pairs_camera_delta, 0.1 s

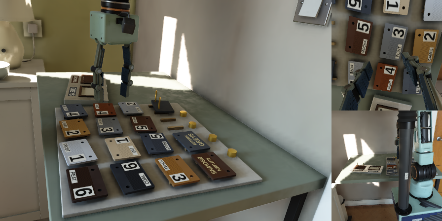R -132 -50 678, -11 92 38, -71 19 -68, 64. Base. Camera 319, 11 -92 -37

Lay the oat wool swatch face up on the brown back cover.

position x=+18 y=+22 z=-45 rotation rx=-1.6 ry=+8.7 rz=+3.5
